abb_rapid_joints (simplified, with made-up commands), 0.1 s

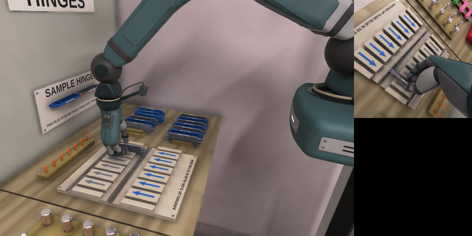R joints -18 55 83 42 -78, 585 143 47, 7 -60 -80, -9 79 -60, 15, tips 15 31 125, 24 61 126, 7 61 125. Torso joints 635. Base. Camera 215 647 414, 34 -85 -41, -92 -39 4
MoveAbsJ [-18.4,55.1,82.9,42.1,-78.3], v10, fine, tool0;
g_MoveTo 15.1;
Set_thumb [15.2,31.1,124.8];
Set_index [23.8,61.1,125.5];
Set_middle [6.8,61.3,125.1];
Set_torso [634.7];
Set_base [0.0,0.0,0.0];

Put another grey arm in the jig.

MoveAbsJ [-17.9,54.9,83.4,41.8,-79.7], v40, fine, tool0;
g_MoveTo 17.9;
Set_thumb [15.3,30.4,124.8];
Set_index [23.9,63.5,125.6];
Set_middle [6.8,63.1,125.1];
Set_base [0.1,0.0,0.0];
